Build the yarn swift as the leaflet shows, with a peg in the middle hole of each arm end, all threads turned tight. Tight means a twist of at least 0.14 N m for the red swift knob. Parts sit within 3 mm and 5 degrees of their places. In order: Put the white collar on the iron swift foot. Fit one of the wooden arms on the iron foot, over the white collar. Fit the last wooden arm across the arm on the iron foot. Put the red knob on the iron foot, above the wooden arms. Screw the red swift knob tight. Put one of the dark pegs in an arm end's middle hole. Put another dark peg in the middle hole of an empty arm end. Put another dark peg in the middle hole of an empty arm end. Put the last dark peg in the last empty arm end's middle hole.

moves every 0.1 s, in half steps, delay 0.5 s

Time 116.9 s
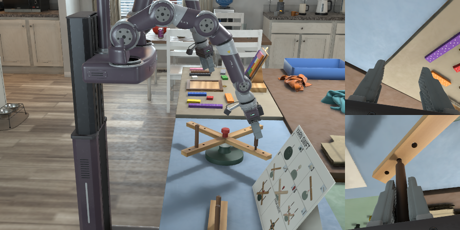C519 R586661639533594500499500600020e529547638 L546623774527595514456500590055e506504753

R498502499
hold
R498498499
hold
hold
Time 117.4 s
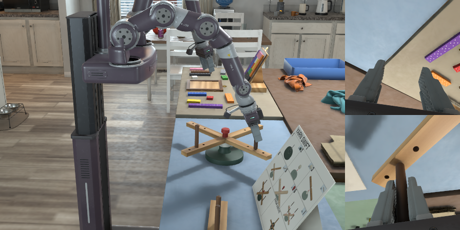C519 R586663639533594500499500600020e530549638 L546623774527595514456500590055e506504753

R498498499501500498518
hold
hold
hold
R497488500
R497472500
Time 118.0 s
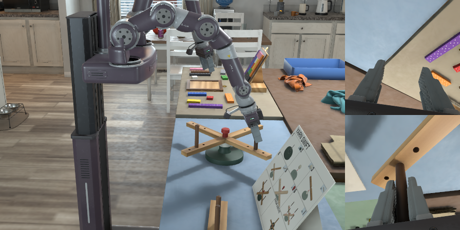C519 R586664639534594501499500600037e530549638 L546623774527595514456500590055e506504753

R497448498
R492426494
R482408484499502502500
R466406472499506502500
R447422454500510500500
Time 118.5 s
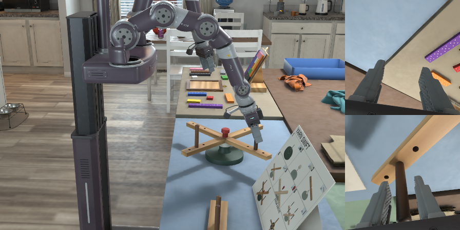C519 R586661640534594501499500600038e529547638 L546623773527595514456500590055e506504753

R429452438502516501500
R417486427500518503500
R412508421500520503500
R415524416500522500500
R421532412500526500500
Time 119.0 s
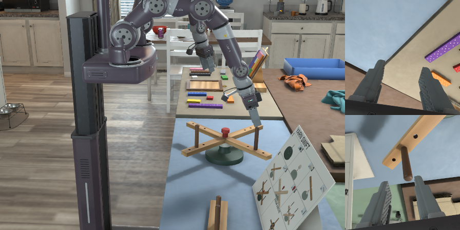C519 R580641634535594499503500600038e523526635 L546623774527595514456500590055e506504753

R427536410500528503500
R431536405500530503500
R436536401499530502500
R443536399498532499500e498526424 Le500500500
R447536397500532500500
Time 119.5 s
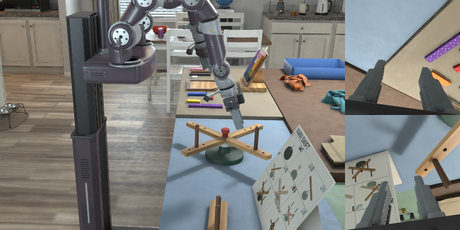C519 R560642615533594493521499598038e517522624 L546623773527595514456500590055e506504753

R451536395499532502500
R456534394499532502500
R459532393497532500500
R460532392497530500500
R462534390499528502500
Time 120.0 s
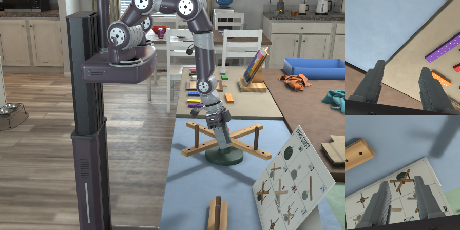C519 R545652590530594486546499589038e514529605 L546623773527595514456500590055e506504753

R467532396500526500500
R471530404500522500500
R478522422497518500500
R484514444497512500500
R488508469
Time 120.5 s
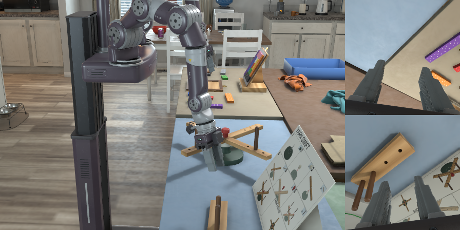C519 R535661563524595478568500574038e507539588 L546623773527595514456500590055e506504753

R493502485
R495498496500502500500
hold
hold
R504512495
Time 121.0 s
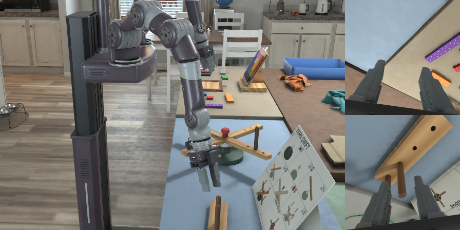C519 R531667546521595475577500564038e502547580 L546623773527595514456499590055e506504753

R510528490
R516544482
R519552474
R519552474
R517544477
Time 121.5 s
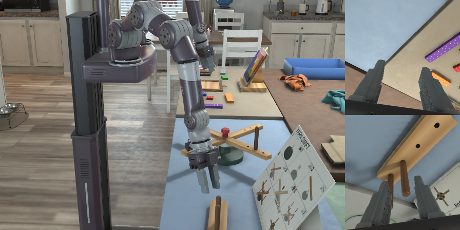C519 R531667545520595475577500563038e502548580 L546623773527595514456500590055e506504753

R512530484
R506518492
R502506497
hold
hold
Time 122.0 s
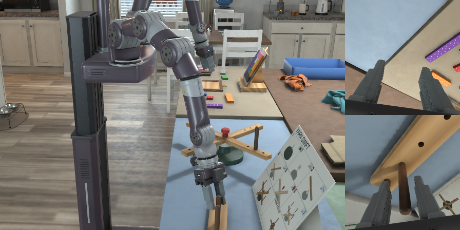C519 R536680539520595476577500563038e503564579 L546623773527595514456499590055e506504753

R499498502498500499462
hold
hold
hold
hold
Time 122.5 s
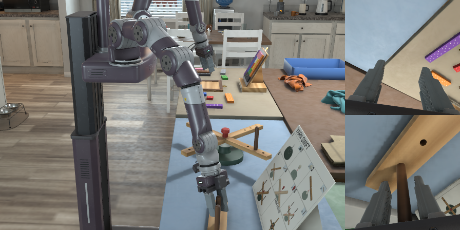C519 R537683538520595475577500563038e503567579 L546623773527595514456499590055e506504753

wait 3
R499498502
hold
hold
R499480502500500500509
R499462504
R502438511500498500500
R505424524500496500509
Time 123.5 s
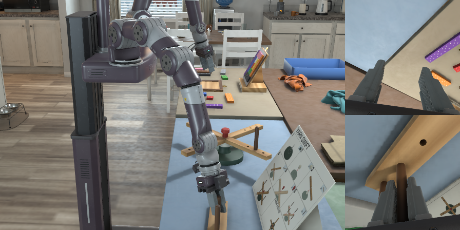C519 R537683538521594475577500563018e503567579 L546623773527595514456499590055e506504753

R516424549502490501500
R525438578502484501500
R532452598500478500500
R535462608500476500500
R537472612502476501500
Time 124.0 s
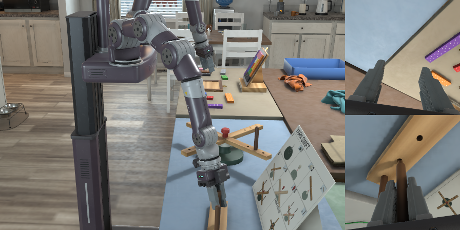C519 R538674539521594474577500564019e504555579 L546623773527595514456499590055e506504753

R537478612502474501500
R537482612501472498500
R537486612501472498500
R537486612501470498500
R536486610502470501500
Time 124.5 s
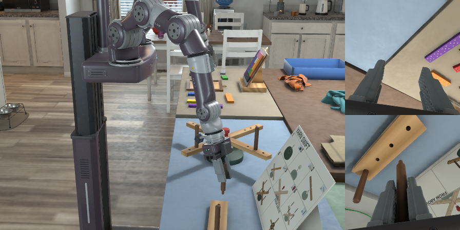C519 R545661560525594478565500576019e511540591 L546623773527595514456499590055e506504753

R537486612500470500500
R536486613501470498500
R536486610501468498500
R536486610503468500500
R533486611502470501500
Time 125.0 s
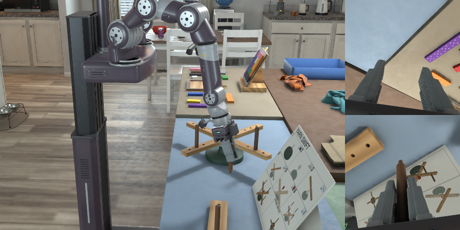C519 R554657588530594485545500589019e518535608 L546623773527595514456499590055e506504753

R534484612500470500500
R534484612501470498500
R537484612501472498500
R534486609501474498500
R533486611500474500500
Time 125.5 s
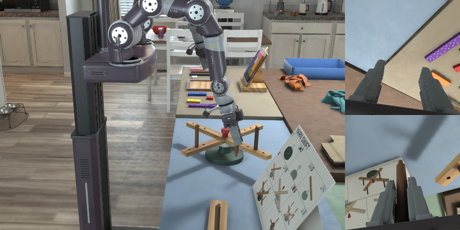C519 R564653616532594493519500598019e523532625 L546623774527595514456500590055e506504753

R534484612500474500500
R533484614500474500500
R532486615500476500500
R533486614501478498500
R533490611501478498500
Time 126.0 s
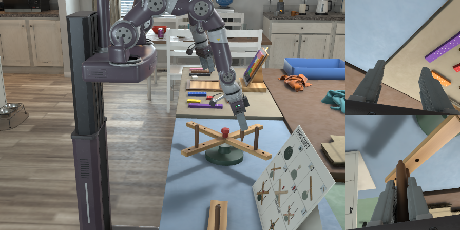C519 R573650643533594501495500600019e525531642 L546623774527595514456500590055e506504753

R532496608501480498500
R532504608501480498500
R530514604503482500500
R526530586503484500500
R520544564501490498500
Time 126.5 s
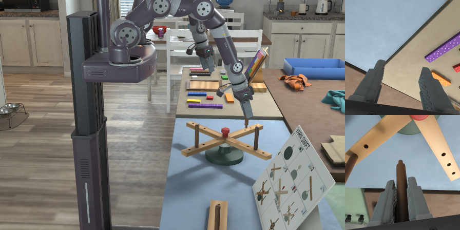C519 R582647671532594508474500597019e525535657 L546623774527595514456500590055e506504753

R511546535501494498500
R503536512
R499520502
R497506498
hold
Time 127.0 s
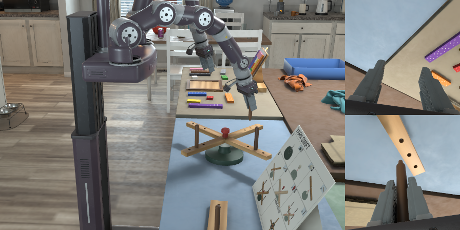C519 R590651696530595513459500591019e526550668 L546623774527595514456500590055e506504753

hold
hold
hold
R498498496
hold
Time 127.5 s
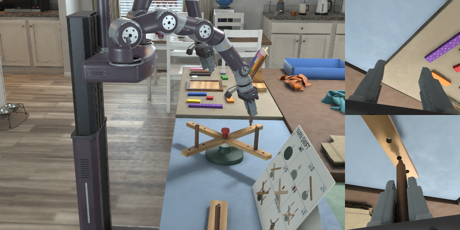C519 R591658699530594514458500591019e526556669 L546623774527595514456500590055e506504753

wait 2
R498502496
R499508494
R499510494
R500508497
R498506499
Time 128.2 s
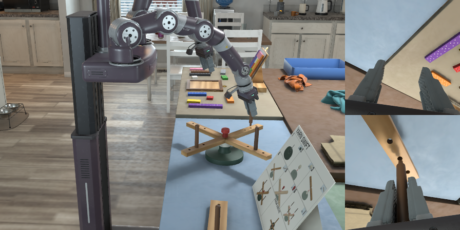C519 R591658699530594514458500591019e526556669 L546623774527595514456500590055e506504753

R497508498
R497508498
R498510499
R498510499
R497510498
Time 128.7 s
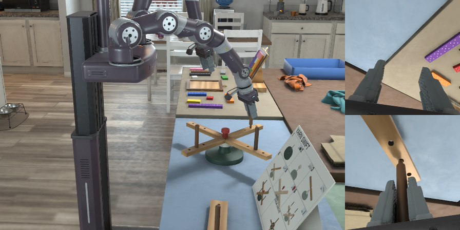C519 R591660699530594514458500591019e526559669 L546623774527595514456500590055e506504753

hold
R498500499
R498500499
hold
R497498498
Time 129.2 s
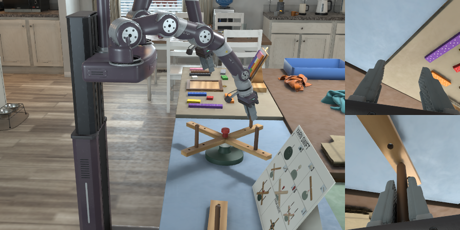C519 R591663699530594514458500591019e526562669 L546623774527595514456500590055e506504753

hold
R497498498500500500519
hold
hold
hold
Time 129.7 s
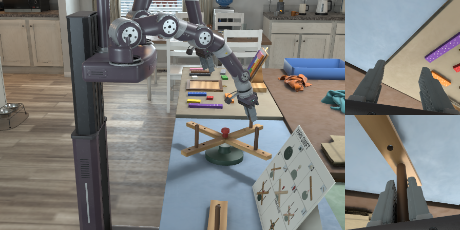C519 R591664699530594514458500591019e526562669 L546623774527595514456500590055e506504753

R497494498
R497480498
R497460498
R498432496
R496410492
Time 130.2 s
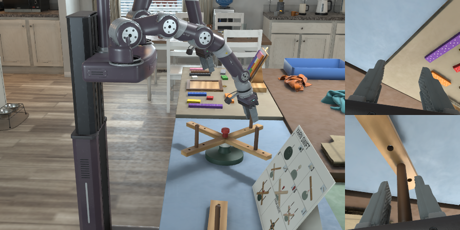C519 R591664699530594514458500591038e526562669 L546623774527595514456500590055e506504753

R492396484500502500500
R487390473500504500500
R482396454499506502500
R476406435499510502500
R467432414499514502500
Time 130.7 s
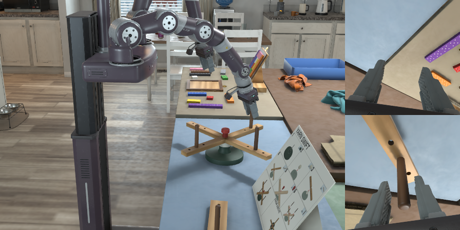C519 R591654698531594514458500591038e526549668 L546623774527595514456500590055e506504753

R462456400500518503500
R459484390500520503500
R458504388499520502500
R457518389499522502500
R459526390499522502500
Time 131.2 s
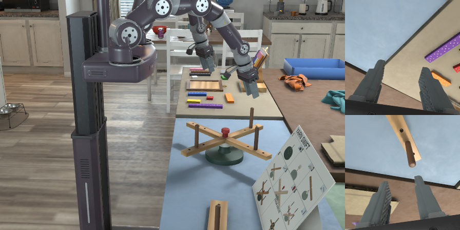C519 R587629688532594512463500593038e521524661 L546623774527595514456500590055e506504753

R459532390499524502500
R459532390499524502500
R460532389500526500500
R460532386500528500500
R456532384500528500500
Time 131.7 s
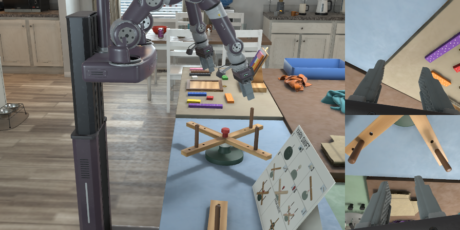C519 R577628661532594507481499598038e518516647 L546623774527595514456500590055e506504753

R457532386500528500500
R456532384500530500500
R456532384500530500500
R458532385500532500500
R457530386500532500500
